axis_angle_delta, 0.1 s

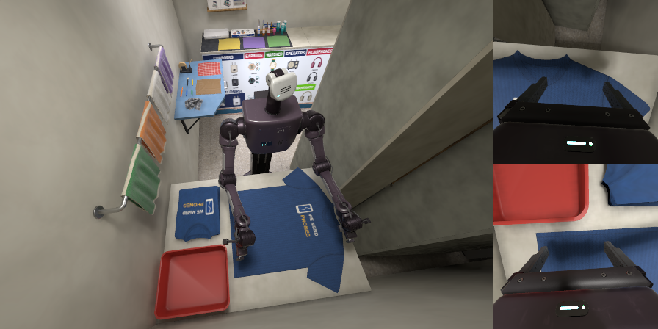R 604 -257 139, 3 -28 -96, -100 -4 -2, 110. L 590 361 131, 0 26 -97, 100 0 0, 110. Base. Camera 738 -200 1212, -52 5 -85, 12 99 -2

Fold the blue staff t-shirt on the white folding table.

right position: -0.5 -0.2 -0.6; rotation: 0.34 0.50 -0.79 2.5
left position: 0.0 0.0 0.0; rotation: -0.99 0.11 -0.01 0.1
base: 0.0 0.0 0.0
